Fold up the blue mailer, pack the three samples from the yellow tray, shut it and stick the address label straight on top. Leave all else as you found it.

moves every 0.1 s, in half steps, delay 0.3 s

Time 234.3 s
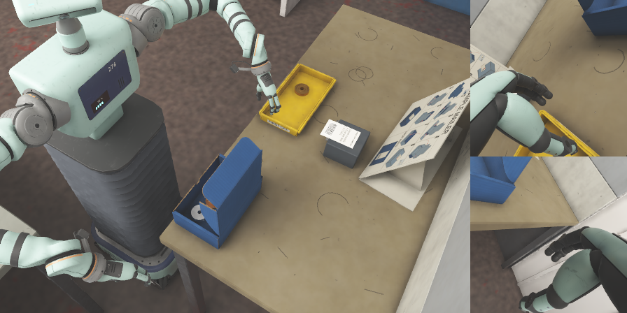C556 R440757332507600500600493496061t513502605i518576606m504577605e345692341 L531762483500600499438500578061t513497605i518424605m504424605e484718568

L565500582502468499500t500502500m500498500
L567500582502468499500m500499500
L566502580501468498500i500499500m500498500
L566502580501466498500t500501500m500499500
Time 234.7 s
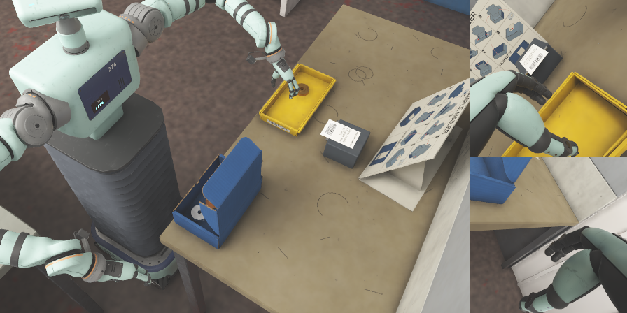C556 R440757332507600500600493496061t513502605i518576606m504577605e345692341 L546763501499600499421500561065t513499605i518422605m504422605e480714572

L560502576502468501500
L535500547502482501500
L510500515501494498500
hold
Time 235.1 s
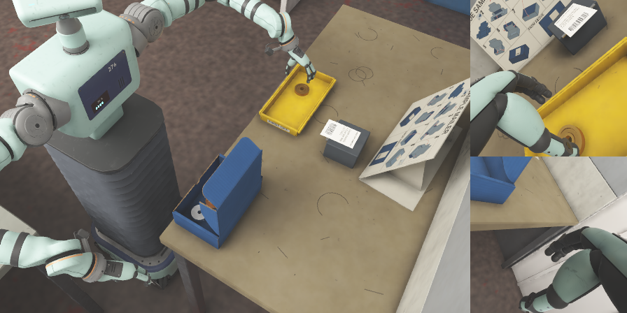C556 R440757332507600499600493496061t513502605i518576606m504577605e345692341 L561764519500600499408500540068t513501605i518421605m504420605e480713572

hold
L496496499
hold
L500520500
